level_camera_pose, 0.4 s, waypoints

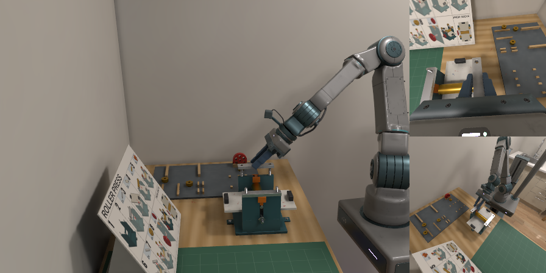R 141 575 1264, -71 71 -1, -1 0 100, 21. Base. Camera 753, -1 35 94, 100 4 0
R535644566429571499499500600021 B500500500

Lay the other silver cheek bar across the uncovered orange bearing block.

R535646566429571499499500600010
